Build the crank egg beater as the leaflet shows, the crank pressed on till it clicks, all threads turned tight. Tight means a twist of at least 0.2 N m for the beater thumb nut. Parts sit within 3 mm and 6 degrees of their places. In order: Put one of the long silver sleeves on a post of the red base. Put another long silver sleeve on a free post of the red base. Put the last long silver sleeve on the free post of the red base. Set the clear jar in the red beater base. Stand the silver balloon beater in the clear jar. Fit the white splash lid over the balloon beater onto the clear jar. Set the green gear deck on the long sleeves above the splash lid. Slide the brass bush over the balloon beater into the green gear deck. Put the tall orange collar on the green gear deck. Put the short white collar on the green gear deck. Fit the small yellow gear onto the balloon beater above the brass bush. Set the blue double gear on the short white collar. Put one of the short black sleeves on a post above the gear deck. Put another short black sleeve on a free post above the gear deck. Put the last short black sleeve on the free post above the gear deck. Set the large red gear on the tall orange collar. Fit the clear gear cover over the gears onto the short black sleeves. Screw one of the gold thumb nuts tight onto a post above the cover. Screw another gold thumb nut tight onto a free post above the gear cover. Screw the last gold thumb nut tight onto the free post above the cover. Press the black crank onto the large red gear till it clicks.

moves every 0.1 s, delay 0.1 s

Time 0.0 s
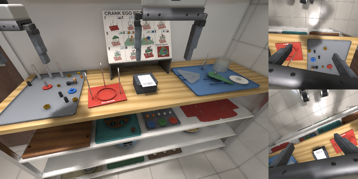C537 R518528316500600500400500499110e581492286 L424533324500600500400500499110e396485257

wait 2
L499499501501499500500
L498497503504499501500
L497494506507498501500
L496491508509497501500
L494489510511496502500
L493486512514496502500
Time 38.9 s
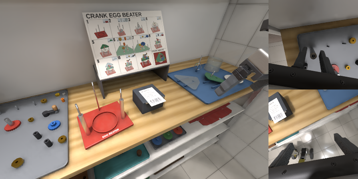C537 R574550313494594534598500519110e627517245 L343582339498595531600500505034e376533257

hold
L500499500500500500466
hold
hold
hold
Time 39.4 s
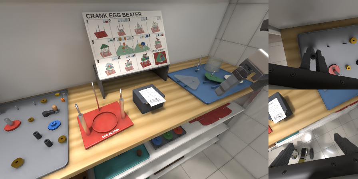C537 R574550313494594534598500519110e627517245 L343582339498595531600500505014e376533257

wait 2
L500494501
L500488500
L501482500
L500479500
L500482500
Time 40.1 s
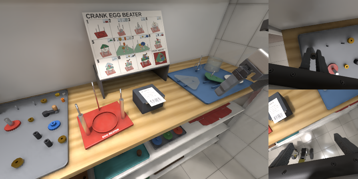C537 R574550313494594534598500519110e627517245 L343577339498595531600500505014e376532257

L500487500
L500493500
hold
L500500500
hold
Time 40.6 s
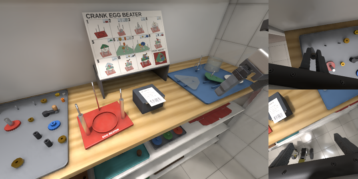C537 R574550313494594534598500519110e627517245 L343571339498595531600500505014e376530258

L502500500
L512496500
L523492500
L536487500
L545485500500501500500
L549483500
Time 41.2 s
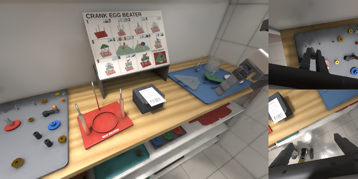C537 R574550313494594534598500519110e627517245 L353568339498595531600500505014e375530254

L551483500
L552483501
L552483501500501499500e502493504
L552482501500502499500e504490510
L551482500
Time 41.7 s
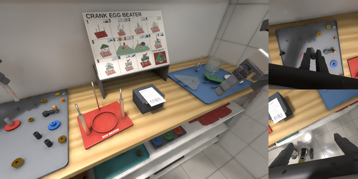C537 R574550313494594534598500519110e627517245 L380559339498595532600500504014e375528253

L551483500499501500500
L551483501
L552483501500501500500
L552483500
L551483500
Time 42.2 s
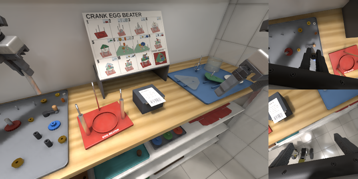C537 R574550312494594534598500519110e627517245 L408550339499595531600501502014e379524262

L551483501500501499500
L551482501e521483525
L551482500500501500500e523481524
L551483500
L551484501500501500500
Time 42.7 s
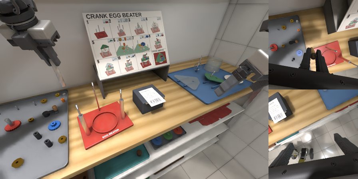C537 R574551313494594534598500519110e627517245 L438540339499595531600501500014e392515278

L549485501
L543488500500501500500
L528499500
L513510500
L503510500
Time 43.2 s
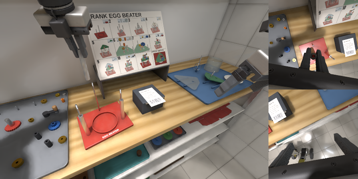C537 R574551313494594534598500519110e627517245 L459535339499595531600501499014e403510286

hold
L500500500
hold
L500501501
L500503506
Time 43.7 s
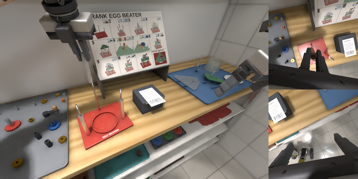C537 R574551313494594534598500519110e627517245 L460537339500595531600500499014e403511286

L500505511499500499500
L500507509
L500507504
L500506501
L500507500
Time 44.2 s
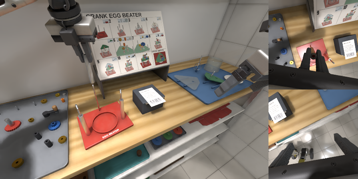C537 R574551313494594534598500519110e627517245 L460540343501595531600499499014e404513287

hold
hold
hold
L500503500
L500499500
L500498501
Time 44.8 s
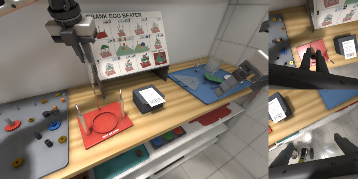C537 R574551313494594534598500519110e627517245 L460540343501595531600500499014e404513287

L501499502
L501501501
L500503501
L499504500
L499506500
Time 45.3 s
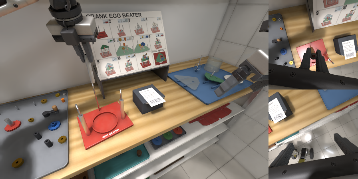C537 R574551313494594534598500519110e627517245 L460540343501595531600499499014e404513287

hold
L500506501
hold
hold
L500502500
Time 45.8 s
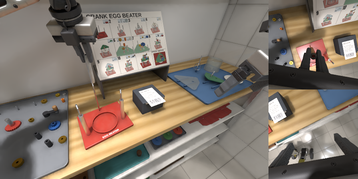C537 R574551313494594534598500519110e627518246 L460540343501595531600500499014e404513288

L500499500
L500498498
L499499497
L499501498
L500503499
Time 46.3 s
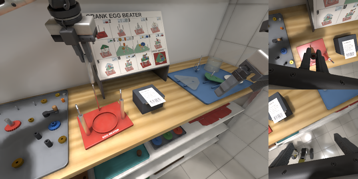C537 R574551313494594534598500519110e627517245 L460540342501595531600500499014e404513287

L501505500
L500506500
hold
hold
L500504500
L500502500
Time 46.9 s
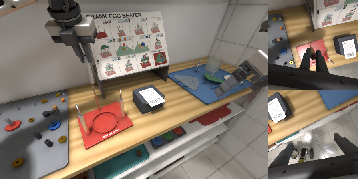C537 R574551313494594534598500519110e627517245 L460540342501595531600500499014e404513287

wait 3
L500503500
L500504500
hold
hold
L500505500
L500505501
L500504501
L501504500
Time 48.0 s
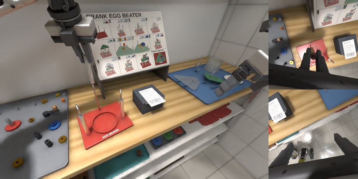C537 R574551313494594534598500519110e627518246 L460540342501595531600500499014e404513287

hold
L500505499
hold
L499504500
hold
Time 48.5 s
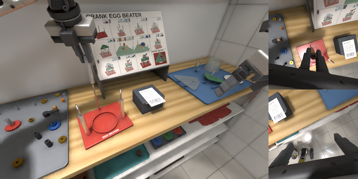C537 R574551313494594534598500519110e627517245 L460540342501595532600500499014e403513287

L498504501
hold
L499505502
hold
L500505502500500501500
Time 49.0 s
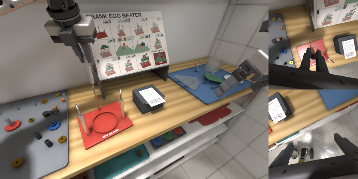C537 R574551313494594534598500519110e627517245 L460540342501595531600499499014e403513287

L500504502
L501504502
L502504502
hold
L501504500
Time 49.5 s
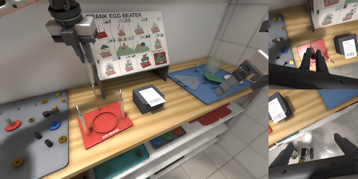C537 R574551313494594534598500519110e627517246 L460540342500595531600500499014e404513288

L501504499
hold
L501504499
L500504498
hold
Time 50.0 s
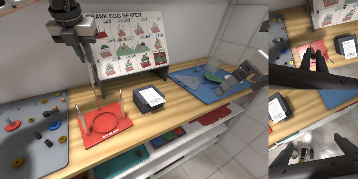C537 R574551313494594534598500519110e627517245 L460540342500595532600500499014e404513287

L499505498
L498505498
L498504498
L498505499
L497505501
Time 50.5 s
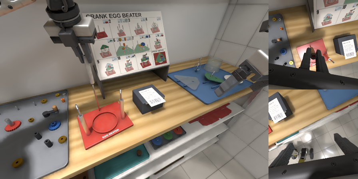C537 R574551313494594534598500519110e627517245 L460540342501595532600499499014e403513286

hold
L497504502
L496505503
L497505503
L499504503
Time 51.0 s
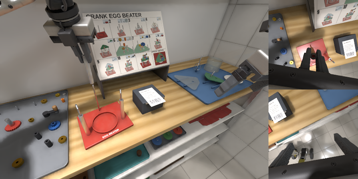C537 R574551313494594534598500519110e627517245 L459540342502595531600499499014e403513287

L499505503
L500505504
L501504503
L501503502
L500500500
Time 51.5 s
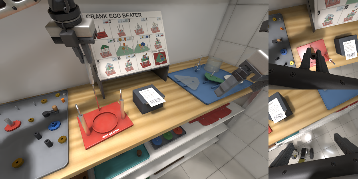C537 R574551312494594534598500519110e627517245 L460541343500595530600500499014e404513287

L499501500500500500500
L499503500499500500500
L500504500
L500504499
L500504499
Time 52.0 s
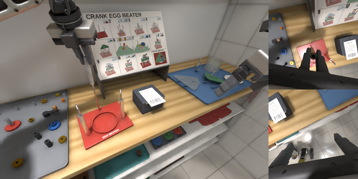C537 R574551313494594534598500519110e627517245 L459543343500595530600500499014e404514287

L500504500499500500500
L500504500
L500504500
L500504500
L500505500
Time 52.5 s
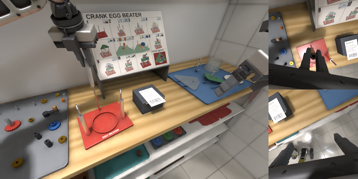C537 R574551313494594534598500519110e627517245 L459544343500596529600500499014e403515287

L500506500
hold
hold
L500506500498500500500
L500505500
hold
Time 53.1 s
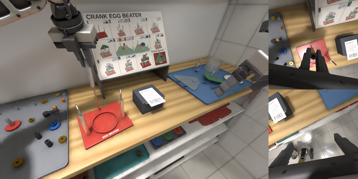C537 R574551313494594534598500519110e627518245 L459544343500595530600500499014e403515287

L500504500
L500500500500500500500
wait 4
L500511500
L500522500
L500537500
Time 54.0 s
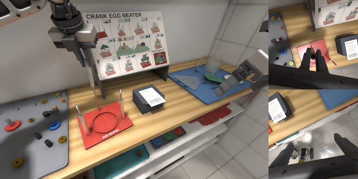C537 R574551313494594534598500519110e627517246 L459544343500595530600500499014e403515287

L500552502
L500541501
L500536499
L500537499
L500536500
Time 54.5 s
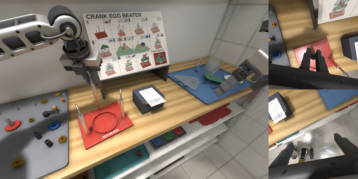C537 R574551313494594534598500519110e627517245 L459564343500596529600500499014e400524287

L500530499
L500523499
L500516500
L500511500
L500506500
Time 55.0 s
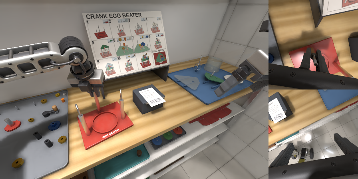C537 R574551313494594534598500519110e627517245 L459579342500595530600500499014e399531287

hold
hold
L500501499500500500513
hold
L500500500
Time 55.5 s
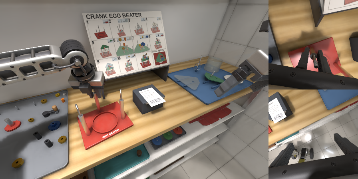C537 R574551313494594534598500519110e627517245 L459581342500595530600500499027e399532287

hold
L500494500
L500485500
L500473500
L500461500e502481500
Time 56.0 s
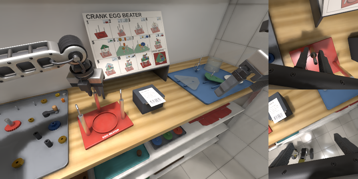C537 R574551313494594534598500519110e627517245 L459576342500595530600500499027e399531287

L500455501e505477501
L500453501e506478501
L500460500e506482501
L500470499e504486500
L500483500
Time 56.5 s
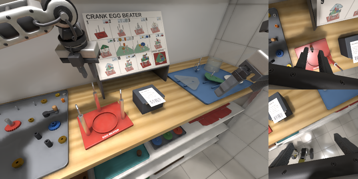C537 R574551313494594534598500519110e627518245 L459554342500595530600500499027e401520287

L500493500
hold
L500500500
hold
B500500498
B500500492
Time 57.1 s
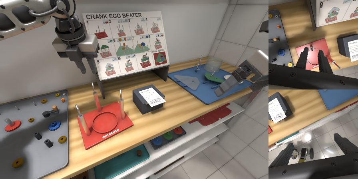C537 R574551313494594534598500519110e627518245 L459551342500595530600500499027e402518287

B500500483
B500500474
L501500500 B500500466
R501500499 B501500458
L501500500 B501500450
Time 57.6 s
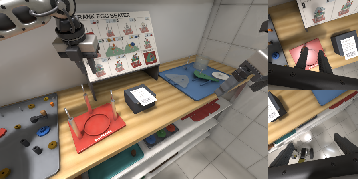C537 R574551312494594534598500519110e627518245 L460551342500595530600500499027e402518287

B500500443
B500500437
B501500432
B501500427
L501500501 B501500424
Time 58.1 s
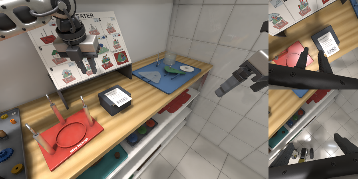C537 R574551312494594534598500519110e626518248 L460551342500595530600500499027e400518284

R501500499 B500500421
B500500419
B501500417
B501500417
B501500419
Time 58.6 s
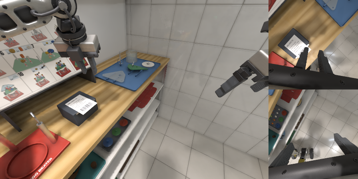C537 R574551312494594534598500519110e626518249 L460551343500596530600500499027e400518284

B501500421
B501500424
B500500428
B500500433
B500500438
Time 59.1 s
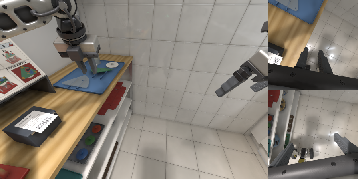C537 R574551312494594534598500519110e626518248 L460551343500596530600500499027e400518285

B501500445
R499500501 L499500500 B501500452
B500500459
B500500467
B500500476
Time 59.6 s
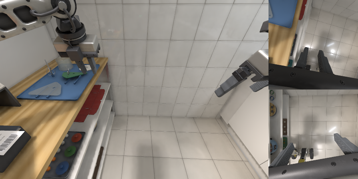C537 R574551312494594534598500519110e627518247 L460551343500596530600500499027e401518286

L499501500 B500500485
R499500501 B501500493
L499500499 B506500499
B516500501
B529500500
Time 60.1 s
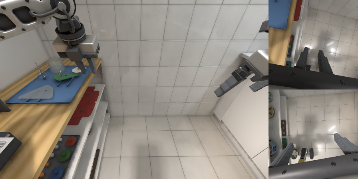C537 R574551313494594534598500519110e627518245 L459551342500595530600500499027e402518287

B541500499
B551500499
B558500500
B562500500
B564500500
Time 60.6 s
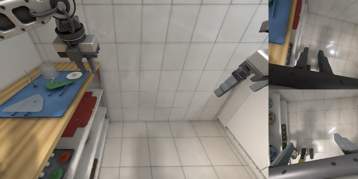C537 R574551313494594534598500519110e627518245 L459551342500595530600500499027e402518287

B564500500
B561500500
B555500500
R500500499 B546500500
L500499499 B536500500
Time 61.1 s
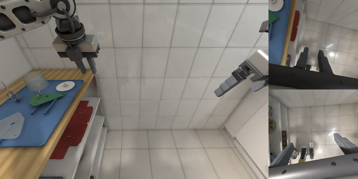C537 R574551312494594533598500519110e627517245 L459551342500596530600500499027e402518287

B525500499
B513500500
B503500502
B499500506
B499500511
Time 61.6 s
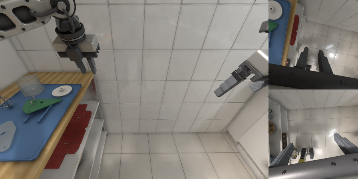C537 R574551312494594533598500519110e627518245 L459551342500596530600500499027e402518288

B501500516
B501500522
L499500500 B501500528
R499500500 B500500534
B500500539
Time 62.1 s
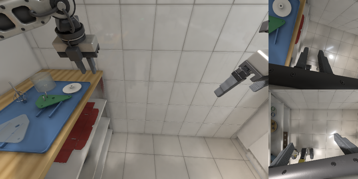C537 R574551313494594534598500519110e627518244 L459551342500595530600500499027e403518288

B500500544
B500500548
B500500553
L499500500 B500500557
B500499561
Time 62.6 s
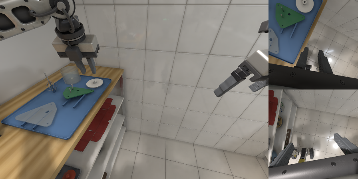C537 R573551313494594534598500519110e627517243 L459551342500595530600500499027e403518289

R499500501 B500500565
L500500499 B500500569
B500500573
B500500576
B500500578
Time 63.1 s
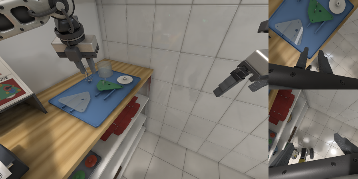C537 R573551313494594533598500519110e627517246 L459551342500595530600500499027e401518287

B500500580
B500500582
B500500583
B500500585
B500500586
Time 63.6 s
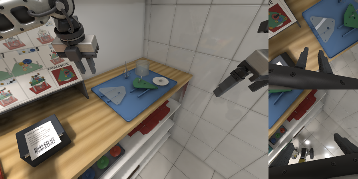C537 R573551313494594533598500519110e628517242 L459551342500595530600500499027e404518290

B500500586
B500500586
B500500586
B500500586
B500500584
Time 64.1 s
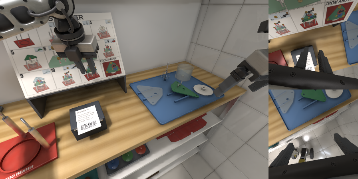C537 R573551313494594533598500519110e628517242 L459551342500595530600500499027e404518290

B500500583
B500500581
B500500579
B500500577
B500500574
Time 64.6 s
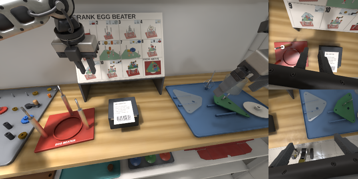C537 R573551313494594533598500519110e628517242 L459551342501595530600500499027e403518290

B500500571
B500500567
B500500563
B500500559
B500500556
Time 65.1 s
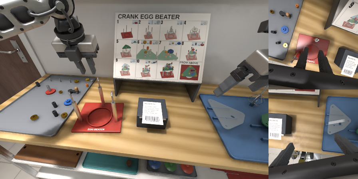C537 R573551313494594533598500519110e627517243 L459551342501595530600500499027e403518289

B500500551
B500500546
R501500499 L501500500 B500500541
B500500536
B500500531
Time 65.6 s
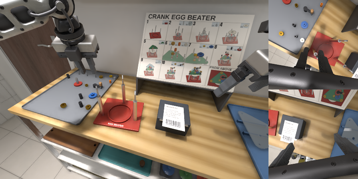C537 R573551313494594533598500519110e627517244 L459551342501595530600500499027e402518288

B500500525
B500500520
L501500501 B500500514
R501500500 B500500509
hold
